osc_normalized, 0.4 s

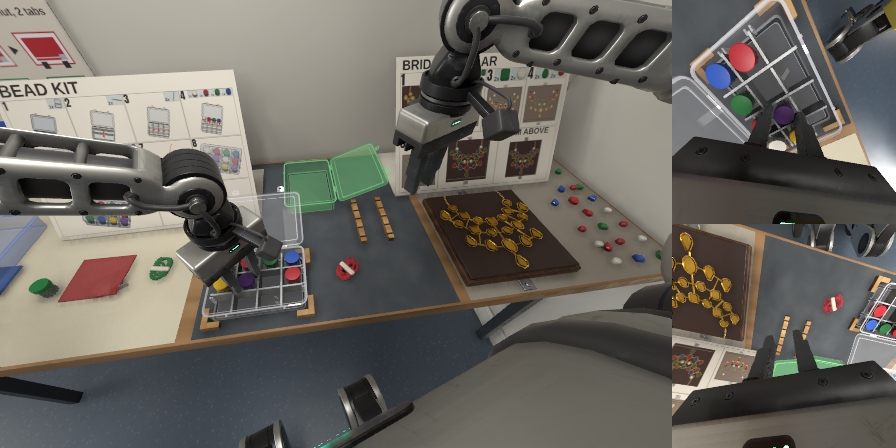R 351 -279 174, 0 0 -100, -20 98 0, 26. L 376 30 41, 1 0 -100, -50 87 0, 31. Base. Head -23 49. Camera 112 -31 429, 61 -26 -75, -39 -92 0

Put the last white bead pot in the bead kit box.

[0.000, 0.000, 0.000, 0.000, 0.000, 0.000, 0.53, 0.000, 0.009, 0.097, 0.000, 0.000, 0.000, 0.44, 0.000, 0.000, 0.000, 0.000, 0.000]
